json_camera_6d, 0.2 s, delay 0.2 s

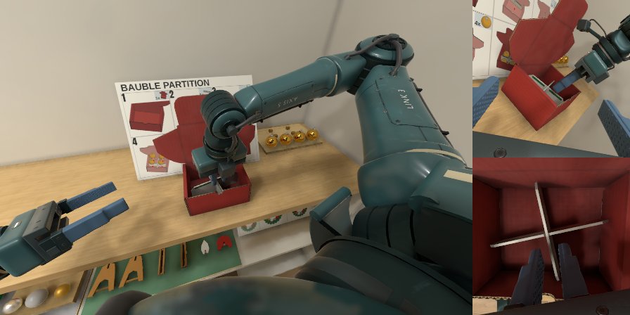R -47 56 423, -12 60 79, 87 -31 37, 18. L -233 73 296, 68 -41 61, 70 12 -70, 110. Base. Camera 1208, 0 -77 -63
{"right": {"position": [-0.047, 0.056, 0.423], "rotation": [-0.473, -0.732, 0.490, 0.873, -0.313, 0.374], "gripper": 0.018}, "left": {"position": [-0.233, 0.073, 0.296], "rotation": [-0.217, -0.904, -0.370, 0.705, 0.117, -0.700], "gripper": 0.110}, "base": [0.000, 0.000, 0.000]}

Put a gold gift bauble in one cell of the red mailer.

{"right": {"position": [0.014, 0.020, 0.419], "rotation": [-0.454, -0.745, 0.489, 0.883, -0.304, 0.358], "gripper": 0.018}, "left": {"position": [-0.233, 0.073, 0.296], "rotation": [-0.217, -0.904, -0.369, 0.705, 0.117, -0.700], "gripper": 0.110}, "base": [0.000, 0.000, 0.000]}
